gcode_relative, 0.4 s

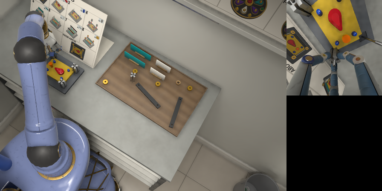R 459 361 917, 4 -1 -100, -50 86 -3, 22, tips 0 -19 146, 15 9 146, -18 10 146. Base. Camera 36 -336 2079, 38 15 -91, 53 -85 7

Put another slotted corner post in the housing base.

G91 G1 X0.2 Y0.1 Z-6.8 A0.0 B0.0 C0.0 S15.1
M100 (thumb) 1.0 -11.8 5.6
M100 (index) 9.8 6.3 4.5
M100 (middle) -14.5 9.7 8.1
